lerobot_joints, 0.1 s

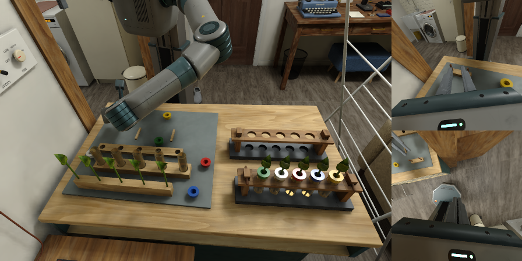R joints 127 38 -85 128 130 -93 92, 373 -142 1259, 0 0 -100, 0 -100 0, 2. L joints 83 43 -102 75 146 -89 67, 543 197 974, -58 -62 -52, -71 70 -4, 26. Torso joints 749. Base. Camera 998 744 1485, -62 -33 -71, -43 90 -5
{"right_j1.pos": 126.7, "right_j2.pos": 38.0, "right_j3.pos": -85.2, "right_j4.pos": 127.7, "right_j5.pos": 129.7, "right_j6.pos": -93.3, "right_j7.pos": 92.2, "right_grip.pos": 2, "left_j1.pos": 82.7, "left_j2.pos": 42.7, "left_j3.pos": -101.9, "left_j4.pos": 75.3, "left_j5.pos": 146.0, "left_j6.pos": -88.7, "left_j7.pos": 66.9, "left_grip.pos": 20, "t1.pos": 748.6, "forward.pos": 0.0, "left.pos": 0.0, "turn_left.pos": 0.0}

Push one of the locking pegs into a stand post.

{"right_j1.pos": 126.8, "right_j2.pos": 38.0, "right_j3.pos": -85.1, "right_j4.pos": 127.7, "right_j5.pos": 129.8, "right_j6.pos": -93.4, "right_j7.pos": 92.2, "right_grip.pos": 5, "left_j1.pos": 80.7, "left_j2.pos": 42.1, "left_j3.pos": -99.4, "left_j4.pos": 76.3, "left_j5.pos": 146.8, "left_j6.pos": -85.0, "left_j7.pos": 72.9, "left_grip.pos": 20, "t1.pos": 747.9, "forward.pos": 0.0, "left.pos": -0.1, "turn_left.pos": 0.0}
